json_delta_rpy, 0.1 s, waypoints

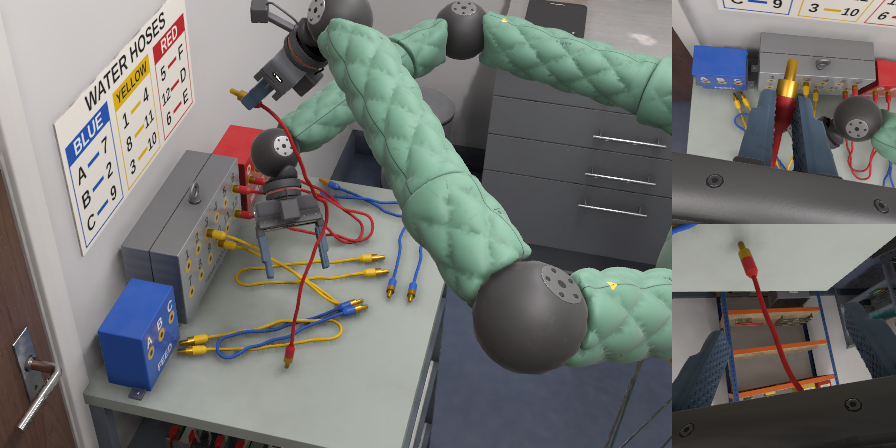R 807 120 150, -35 67 -66, -89 -46 0, 88. L 857 157 511, 65 -14 -75, -21 -98 0, 14. Base. Camera 501 1300 1238, 15 -76 -63, -98 -20 1

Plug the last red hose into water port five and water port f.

{"right": {"position": {"x": 0.3, "y": -0.9, "z": 0.9}, "rotation": {"roll": 0.2, "pitch": -0.4, "yaw": 0.0}}, "left": {"position": {"x": -0.2, "y": 1.1, "z": 2.1}, "rotation": {"roll": 0.1, "pitch": 0.3, "yaw": 0.1}, "grip": 0.00}, "base": {"forward": 0.3, "left": 0.0, "turn_left": 0.0}}
